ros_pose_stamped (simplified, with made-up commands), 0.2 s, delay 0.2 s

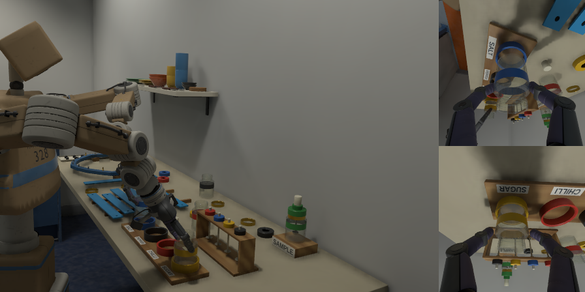R 509 -264 87, 48 20 -85, -39 92 0, 64, tips 0 -41 146, 0 40 147. L 393 29 110, 36 -37 -86, 70 71 -1, 54, tips 0 36 145, 0 -35 146. Base. Camera 458 -1267 527, 13 97 -18, 99 -13 4
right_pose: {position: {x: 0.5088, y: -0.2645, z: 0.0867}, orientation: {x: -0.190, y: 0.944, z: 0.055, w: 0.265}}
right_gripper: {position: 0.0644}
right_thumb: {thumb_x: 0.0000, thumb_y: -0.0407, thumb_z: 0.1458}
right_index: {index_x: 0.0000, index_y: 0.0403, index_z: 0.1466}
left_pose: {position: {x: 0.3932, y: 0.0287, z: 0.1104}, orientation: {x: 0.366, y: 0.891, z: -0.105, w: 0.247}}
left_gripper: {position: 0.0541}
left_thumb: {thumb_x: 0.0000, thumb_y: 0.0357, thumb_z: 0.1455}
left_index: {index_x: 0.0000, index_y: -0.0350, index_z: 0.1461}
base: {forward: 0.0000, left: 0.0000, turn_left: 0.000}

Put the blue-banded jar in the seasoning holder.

right_pose: {position: {x: 0.4885, y: -0.2637, z: 0.1343}, orientation: {x: -0.403, y: 0.900, z: -0.002, w: 0.167}}
right_gripper: {position: 0.0724}
right_thumb: {thumb_x: 0.0000, thumb_y: -0.0447, thumb_z: 0.1458}
right_index: {index_x: 0.0000, index_y: 0.0448, index_z: 0.1466}
left_pose: {position: {x: 0.3927, y: 0.0289, z: 0.1111}, orientation: {x: 0.366, y: 0.891, z: -0.105, w: 0.247}}
left_gripper: {position: 0.0393}
left_thumb: {thumb_x: 0.0000, thumb_y: 0.0014, thumb_z: 0.1338}
left_index: {index_x: 0.0000, index_y: 0.0132, index_z: 0.1251}
